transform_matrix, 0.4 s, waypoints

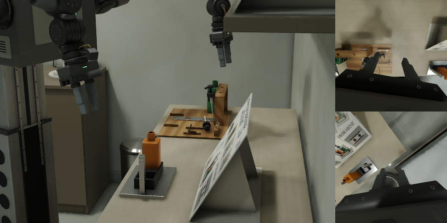R 505 -250 323, 30 0 -95, 3 -100 0, 30. L 459 522 307, 15 4 -99, 24 -97 0, 62. Camera 1506 -1242 733, -57 77 -29, 80 60 -1
right matrix: 0.953 0.026 0.303 0.505 0.026 -1.000 0.004 -0.250 0.303 0.004 -0.953 0.323; gripper: 0.030
left matrix: 0.960 0.238 0.149 0.459 0.235 -0.971 0.038 0.522 0.154 -0.001 -0.988 0.307; gripper: 0.062

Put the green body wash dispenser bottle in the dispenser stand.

right matrix: 0.952 0.025 0.304 0.505 0.025 -1.000 0.003 -0.251 0.304 0.005 -0.953 0.323
left matrix: 0.967 0.172 0.188 0.380 0.172 -0.985 0.016 0.644 0.188 0.017 -0.982 0.278
